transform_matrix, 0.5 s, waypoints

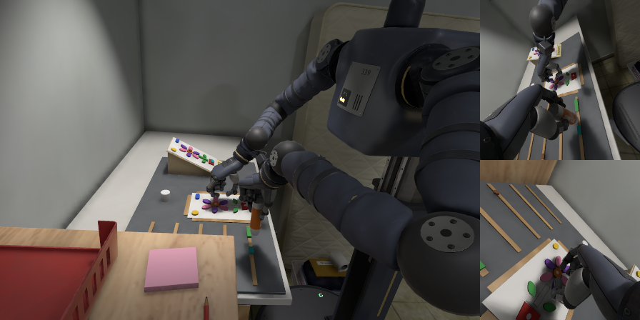R 406 -145 49, -1 0 -100, 99 14 -1, 10, tips 18 30 107, 18 64 108, 6 44 74, -10 41 66, -21 39 59. L 338 53 129, 0 -1 -100, -29 96 -1, 22, tips 16 -31 124, 24 -68 126, 7 -68 125, -10 -43 56, -22 -42 51. Base. Camera 509 637 531, -17 -90 -40, -98 15 9
right matrix: -0.142 0.990 -0.013 0.406 0.990 0.142 -0.002 -0.145 0.000 -0.014 -1.000 0.049; gripper: 0.010; thumb: 0.018 0.030 0.107; index: 0.018 0.064 0.108; middle: 0.006 0.044 0.074; ring: -0.010 0.041 0.066; little: -0.021 0.039 0.059
left matrix: -0.957 -0.289 0.004 0.338 -0.289 0.957 -0.006 0.053 -0.002 -0.006 -1.000 0.129; gripper: 0.022; thumb: 0.016 -0.031 0.124; index: 0.024 -0.068 0.126; middle: 0.007 -0.068 0.125; ring: -0.010 -0.043 0.056; little: -0.022 -0.042 0.051
base: 0.000 0.000 0.000

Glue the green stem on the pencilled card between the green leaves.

right matrix: 0.058 0.998 0.000 0.362 0.998 -0.058 0.005 -0.042 0.005 -0.001 -1.000 0.045; gripper: 0.009; thumb: 0.017 0.029 0.106; index: 0.017 0.064 0.108; ring: -0.010 0.041 0.065
left matrix: -0.957 -0.289 0.001 0.344 -0.289 0.957 -0.003 0.163 0.000 -0.003 -1.000 0.132; gripper: 0.007; thumb: 0.019 -0.057 0.114; index: 0.021 -0.053 0.122; middle: 0.006 -0.055 0.121; ring: -0.010 -0.043 0.055; little: -0.021 -0.042 0.051
